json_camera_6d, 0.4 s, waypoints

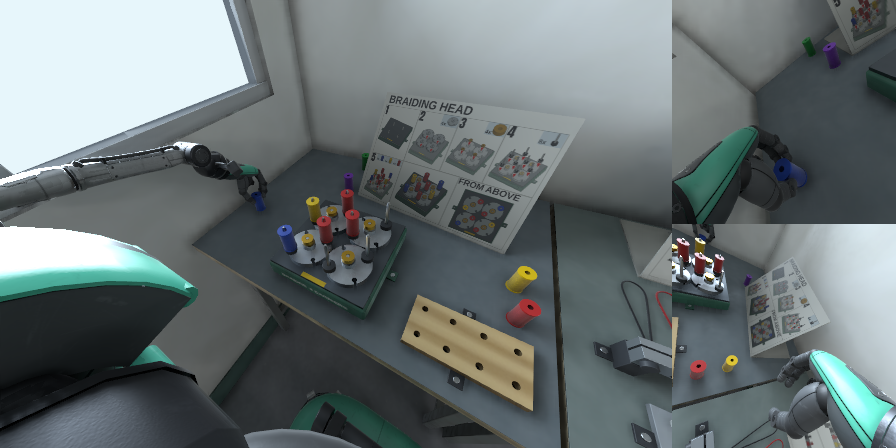R 481 13 279, 8 70 71, -25 -68 69, 37, tips 15 21 124, 24 73 125, 6 73 125, -10 40 66, -21 39 59. L -245 -84 694, 8 70 71, -46 66 -60, 23, tips 16 -28 123, 24 -66 125, 6 -66 125, -10 -40 63, -21 -39 56. Base. Head 31 38. Camera 468, -8 -69 -71
{"right": {"position": [0.481, 0.013, 0.279], "rotation": [-0.965, 0.234, -0.121, -0.251, -0.676, 0.693], "gripper": 0.037, "thumb": [0.015, 0.021, 0.124], "index": [0.024, 0.073, 0.125], "middle": [0.006, 0.073, 0.125], "ring": [-0.010, 0.040, 0.066], "little": [-0.021, 0.039, 0.059]}, "left": {"position": [-0.245, -0.084, 0.694], "rotation": [0.886, 0.276, -0.373, -0.457, 0.658, -0.598], "gripper": 0.023, "thumb": [0.016, -0.028, 0.123], "index": [0.024, -0.066, 0.125], "middle": [0.006, -0.066, 0.125], "ring": [-0.010, -0.040, 0.063], "little": [-0.021, -0.039, 0.056]}, "base": [0.000, 0.000, 0.000], "head": [0.541, 0.664]}

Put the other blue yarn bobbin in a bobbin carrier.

{"right": {"position": [0.481, 0.013, 0.279], "rotation": [-0.965, 0.234, -0.121, -0.251, -0.676, 0.693], "gripper": 0.037, "thumb": [0.015, 0.021, 0.124], "index": [0.024, 0.073, 0.125], "middle": [0.006, 0.073, 0.125], "ring": [-0.010, 0.040, 0.065], "little": [-0.021, 0.039, 0.059]}, "left": {"position": [-0.234, -0.125, 0.641], "rotation": [0.882, 0.282, -0.378, -0.464, 0.657, -0.594], "gripper": 0.008, "thumb": [0.016, -0.045, 0.119], "index": [0.023, -0.057, 0.123], "middle": [0.006, -0.057, 0.122], "ring": [-0.010, -0.040, 0.058], "little": [-0.021, -0.039, 0.053]}, "base": [0.000, 0.000, 0.000], "head": [0.541, 0.664]}
